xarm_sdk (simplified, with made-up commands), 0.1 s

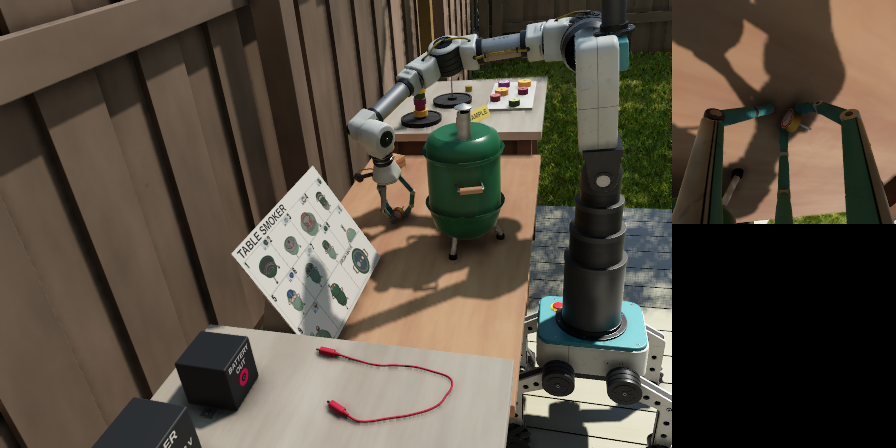R 566 -3 737, -4 -23 -97, -17 -96 23, 38, tips 0 -25 199, 23 13 199, -22 13 200. Base. Camera 124 1516 1578, 35 -81 -47, -94 -32 -14
arm.set_servo_cartesian([565.8, -2.9, 737.5, 166.7, 0.1, -10.1])
arm.set_gripper_position(186)
arm.move_thumb(0.0, -24.8, 199.4)
arm.move_index(22.9, 13.0, 199.4)
arm.move_middle(-22.4, 12.5, 199.8)
base.move(0.0, 0.0, 0.0)

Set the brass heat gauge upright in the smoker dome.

arm.set_servo_cartesian([565.7, -2.5, 737.5, 166.7, 0.1, -10.0])
arm.set_gripper_position(64)
arm.move_thumb(0.0, -14.7, 196.3)
arm.move_index(8.4, 4.9, 194.9)
arm.move_middle(-7.4, 4.0, 194.3)
base.move(0.2, -0.1, 0.0)
